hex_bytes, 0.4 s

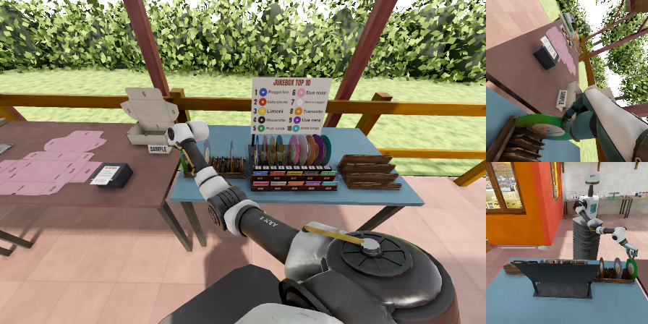R -284 506 594, -8 89 44, -98 -15 14, 0, tips 15 43 124, 17 53 126, 7 44 66, -9 40 58, -21 39 53. Base. Head -32 43. Camera 680, 1 70 71, 100 -2 0

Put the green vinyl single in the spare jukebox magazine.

70685A5FE800800800FFF80D8037FF8008008008007FF7EE7F48097FB7FB8097F2800800800800800
